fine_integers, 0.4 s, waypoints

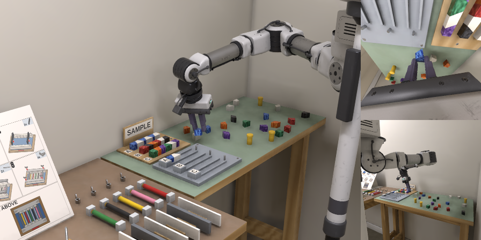R 644 211 73, 11 -33 -94, 83 55 -10, 19. Base. Camera -589 1162 701, 76 -54 -36, -57 -82 1
64357,21099,7305,13326,25379,-3589,1894,0,0,0

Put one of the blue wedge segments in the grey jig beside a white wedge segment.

59859,30361,6805,16442,22965,-4780,1392,9,58,8
